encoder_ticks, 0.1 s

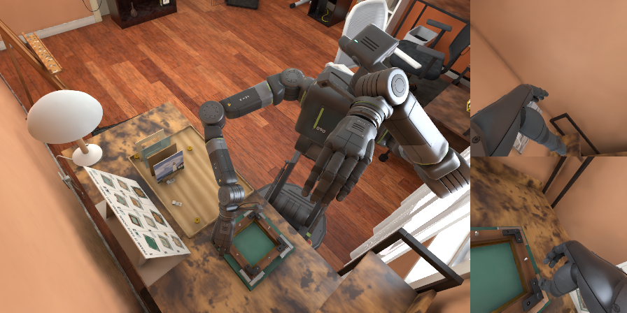R joints 76 36 -95 87 52 -44 44, 563 -120 88, 1 1 -100, 92 40 1, 30, tips 16 25 125, 24 69 126, 6 70 125, -10 40 66, -22 39 60. L joints 124 13 -67 72 49 -88 51, 569 38 710, 59 0 -81, -81 0 -59, 96, tips 15 12 123, 21 -106 124, 4 -106 125, -13 -107 122, -28 -104 102. Torso joints 322. Base. Camera 893 35 1145, -53 -27 -81, -56 82 8
2909,2458,962,3043,2639,1545,2544,30,16,25,125,24,69,126,6,70,125,-10,40,66,-22,39,60,3456,2197,1290,2865,2607,1049,2629,96,15,12,123,21,-106,124,4,-106,125,-13,-107,122,-28,-104,102,322,0,0,2048

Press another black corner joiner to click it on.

2898,2494,956,3055,2643,1568,2526,30,15,25,125,24,70,126,6,69,125,-11,40,66,-21,39,60,3457,2197,1291,2863,2607,1050,2628,96,15,12,123,21,-106,124,4,-106,125,-13,-107,122,-28,-104,102,321,0,0,2048
